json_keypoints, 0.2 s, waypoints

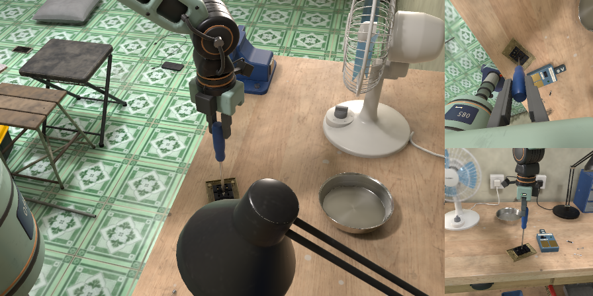R 556 -202 188, 0 0 -100, 48 -87 0, 19. Camera 269 -782 775, 32 65 -69, 87 -49 -5
{"arm": {"points": [556.2, -201.7, 308.0, 547.0, -184.6, 188.0, 565.8, -218.6, 188.0]}}

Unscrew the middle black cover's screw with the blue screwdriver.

{"arm": {"points": [555.4, -201.5, 302.8, 550.7, -192.7, 182.8, 560.4, -210.2, 182.8]}}
